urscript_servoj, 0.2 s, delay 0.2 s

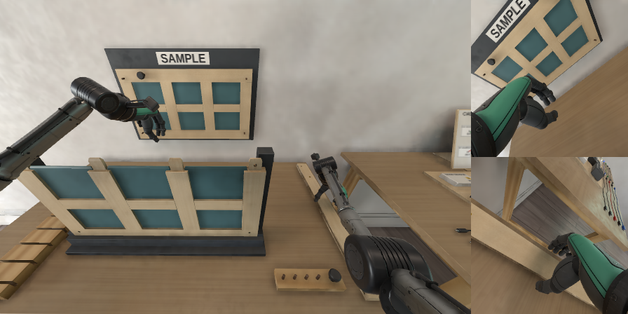R joints 53 10 2 45 -25 -88 82, 610 -403 789, 0 12 -99, -1 -99 -12, 73, tips 15 3 124, 21 91 125, 4 91 125, -13 92 122, -27 91 108. L joints 70 52 -42 98 51 -73 28, 628 267 1097, 24 0 -97, -97 8 -24, 17, tips 15 -31 124, 24 -63 125, 6 -63 125, -10 -40 66, -21 -39 59. Torso joints 265. Base. Head 0 28. Camera 137 0 1338, 83 0 -56, 0 -100 0
servoj([0.9198, 0.1703, 0.0420, 0.7899, -0.4313, -1.5366, 1.4250]) # right
rq_move(60) # right
set_thumb([0.015, 0.003, 0.124]) # right
set_index([0.021, 0.091, 0.125]) # right
set_middle([0.004, 0.091, 0.125]) # right
set_ring([-0.013, 0.092, 0.122]) # right
set_little([-0.027, 0.091, 0.108]) # right
servoj([1.2134, 0.9091, -0.7400, 1.7054, 0.8860, -1.2669, 0.4927]) # left
rq_move(209) # left
set_thumb([0.015, -0.031, 0.124]) # left
set_index([0.024, -0.063, 0.125]) # left
set_middle([0.006, -0.063, 0.125]) # left
set_ring([-0.010, -0.040, 0.066]) # left
set_little([-0.021, -0.039, 0.059]) # left
set_torso([0.265])
set_base([0.000, 0.000, 0.0000])
set_head([0.0005, 0.4882])

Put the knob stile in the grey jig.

servoj([0.9473, 0.1712, 0.0358, 0.6671, -0.4434, -1.4603, 1.4714]) # right
rq_move(98) # right
set_thumb([0.015, 0.010, 0.124]) # right
set_index([0.021, 0.082, 0.125]) # right
set_middle([0.004, 0.083, 0.125]) # right
set_ring([-0.013, 0.084, 0.122]) # right
set_little([-0.028, 0.081, 0.109]) # right
servoj([1.2131, 0.9100, -0.7396, 1.7065, 0.8864, -1.2670, 0.4931]) # left
rq_move(208) # left
set_index([0.024, -0.064, 0.125]) # left
set_little([-0.021, -0.039, 0.060]) # left
